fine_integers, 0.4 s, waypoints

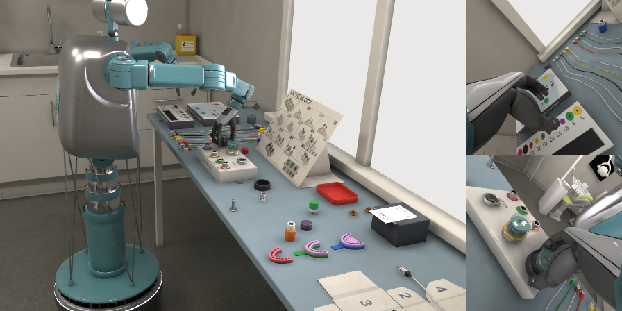R 475 -158 76, 0 0 -100, -95 -30 0, 55, tips 15 7 124, 24 76 126, 6 77 125. L 450 310 165, 0 0 -100, -100 0 0, 54, tips 15 -12 124, 24 -81 125, 6 -81 125. Base. Camera -185 -1861 716, 36 86 -36, 93 -37 3
47452,-15825,7570,-25290,18611,-4,5497,1500,699,12434,2416,7644,12555,630,7748,12520,45050,30951,16541,22205,-22208,-4,5375,1524,-1221,12419,2417,-8082,12505,603,-8109,12522,0,0,0

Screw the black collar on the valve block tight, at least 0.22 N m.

47502,-15713,7566,-21677,22718,-20,3755,1607,2965,12238,2301,6544,12340,640,6641,12226,45063,30955,16535,22204,-22207,-4,5390,1530,-1225,12421,2415,-8104,12506,599,-8116,12517,3,-3,1
